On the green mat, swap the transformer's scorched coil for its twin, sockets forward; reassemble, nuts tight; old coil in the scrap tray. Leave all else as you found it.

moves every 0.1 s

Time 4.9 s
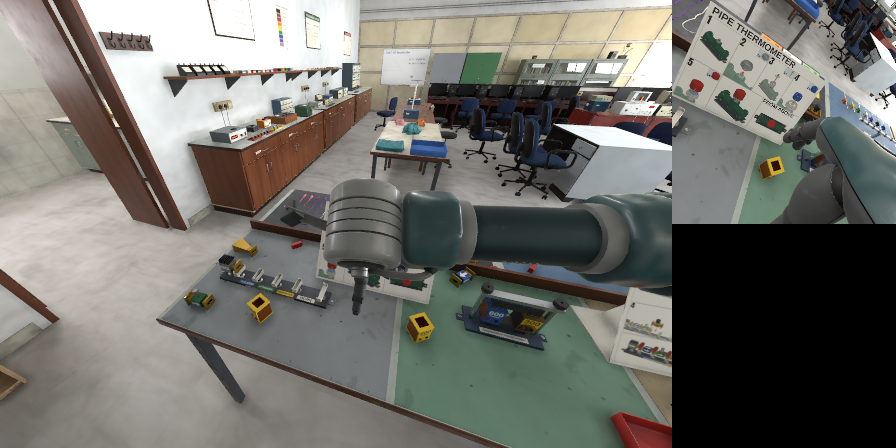C536 R515582316500600499547501588096t515488623i523606624m506606625r490540566l479539560e582529273 E529536

B528451523
R499500498 B532447525
B534444527
B535442527
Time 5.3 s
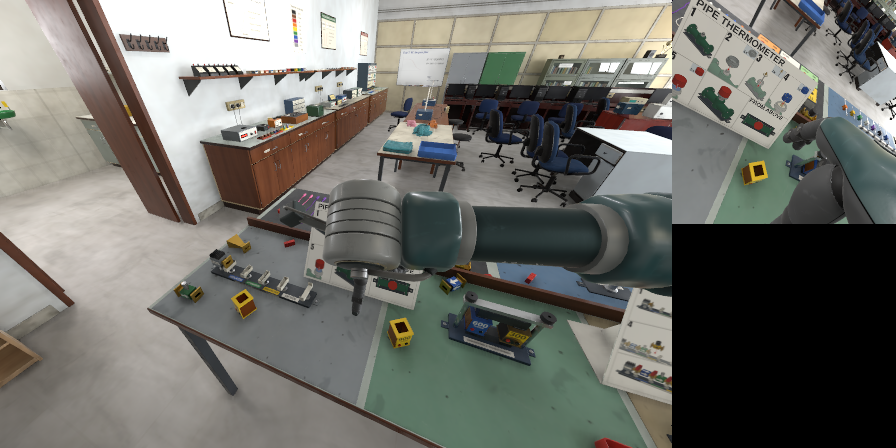C536 R514582316500600499547501588096t515488623i523606624m506606625r490540566l479539560e581529273 E529536

B535441528
B535441528
B535442528
B533444527
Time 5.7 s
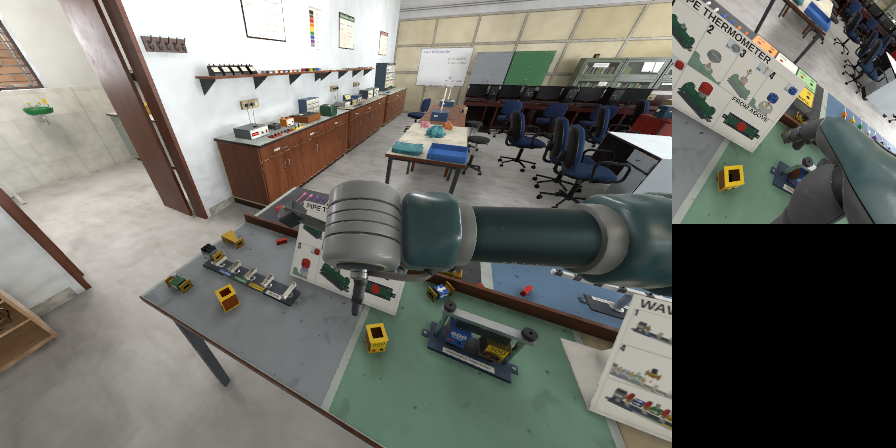C536 R514582316500600499547501588096t515488623i523606624m506606625r490540566l479539560e580529273 E529536

B531448525
B527454522
B524460519
B520466516
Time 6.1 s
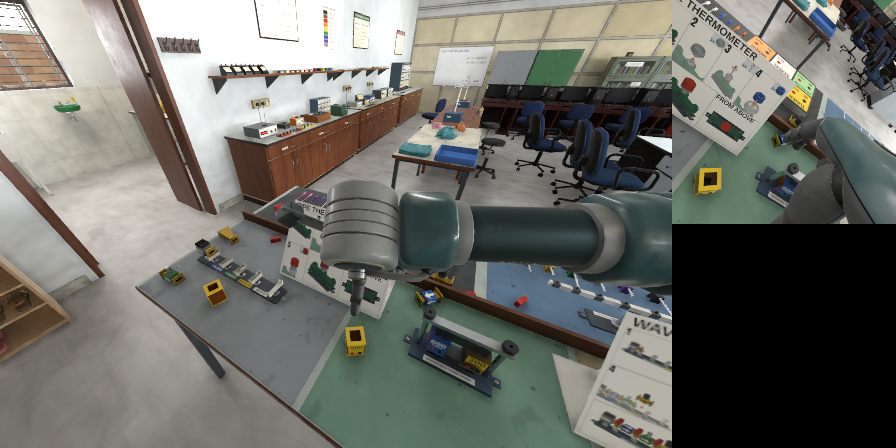C536 R514582316500600499547501588096t515488623i523606624m506606625r490540566l479539560e580529273 E529536

B516473513
B511481509
B505490505
hold
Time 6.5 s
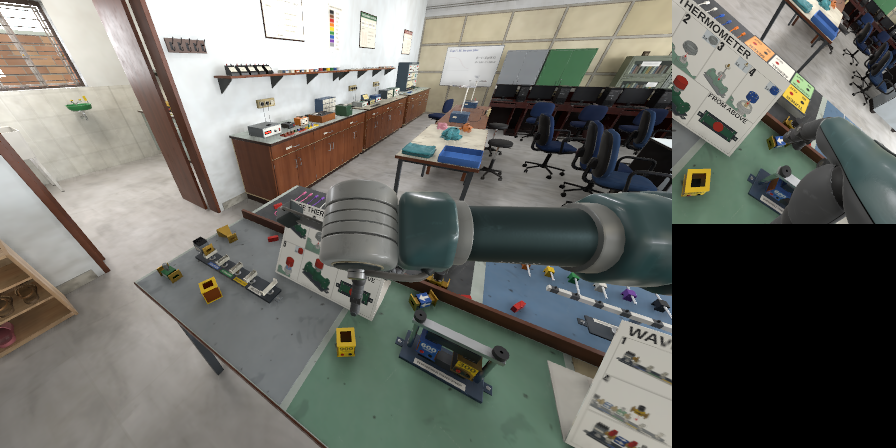C536 R513582315500600499547501588096t515488623i523606624m506606625r490540566l479539560e581529274 E529536

hold
hold
hold
hold
